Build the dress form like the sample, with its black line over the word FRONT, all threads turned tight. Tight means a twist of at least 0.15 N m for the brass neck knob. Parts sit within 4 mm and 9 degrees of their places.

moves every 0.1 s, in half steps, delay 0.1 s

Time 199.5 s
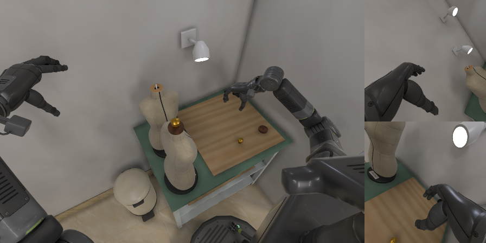C553 R558669404492600494430498572066t515506625i524587625m506587625r490540566l479540560e635661359 L420580339509582557487557419096t515512623i521394624m504394625r487393622l472396602e443610250

R606568505502520496500e538558414
R606568505502520496500
R606570503502520496500
R604570505502518498500
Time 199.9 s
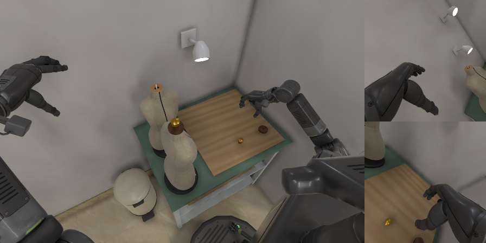C553 R580683405492600498441497580066t515506625i524587625m506587625r490540566l479540560e644673341 L420581339509582557487557419096t515512623i521394624m504394625r487393622l472396602e443610250

R604570505500518498500
R600572504502518496500
R584582503502516496500
R566590502502512498500
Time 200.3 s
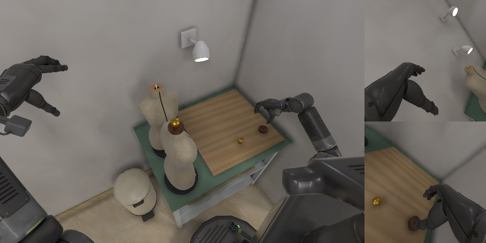C553 R602698407493600500452497587066t515506625i524587625m506587625r490540566l479540560e648680324 L420580339509582557487557419096t515512623i521394624m504394625r487393622l472396602e443610250

R538578500
R514562499
R500534498
hold
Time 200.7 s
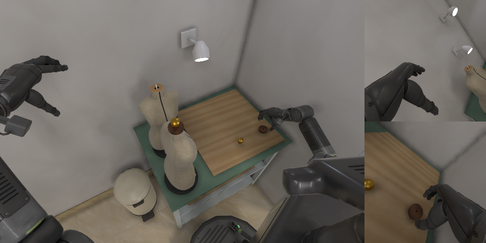C553 R609714407494600500455497589066t515506625i524587625m506587625r490540566l479540560e647684315 L420580339508582557487557419096t515512623i521394624m504394625r487393622l472396602e443610250

hold
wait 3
R496496498
hold
hold
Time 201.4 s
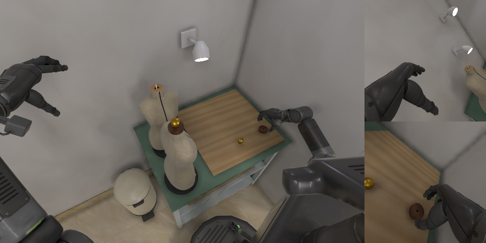C553 R608714407494600501455497589066t515506625i524587625m506587625r490540566l479540560e646684314 L420580339508582557487557419096t515512623i521394624m504394625r487393622l472396602e443610250

hold
R498512496500502500500
R498526494
R498534494
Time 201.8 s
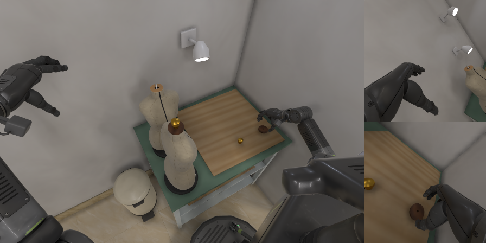C553 R608715407494600501455497589066t515506625i524587625m506587625r490540566l479540560e646685314 L420580339509582557487557419096t515512623i521394624m504394625r487393622l472396602e443610250

R500530496
R500526496
R498520498
hold
